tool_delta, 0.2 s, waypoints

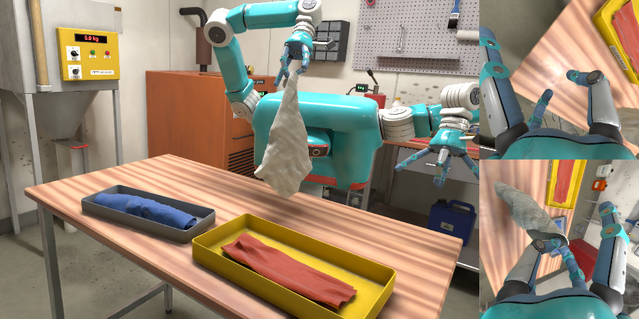R 142 42 998, -28 83 -49, -88 -42 -21, 0, tips 0 -4 123, 75 0 122, 0 6 123, -76 0 122. L 492 268 794, -24 92 -30, -58 -39 -72, 34, tips 0 24 123, 96 0 109, 0 -24 123, -96 0 108. Base. Camera 450, 1 28 96, 100 -4 0

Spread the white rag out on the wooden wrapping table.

R540457493499503513500t500523483i500500500m500468472r500500500 L500500500500500500499t500500500i500500500m500500500r499500500 B500500500
